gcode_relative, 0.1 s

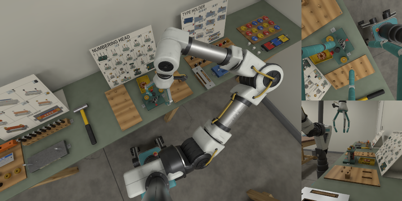R 374 -171 253, 0 0 -100, -62 79 0, 89, tips 0 -51 199, 44 25 199, -44 25 199. Camera 141 -28 868, 34 -12 -93, -35 -94 0

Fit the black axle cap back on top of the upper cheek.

M2
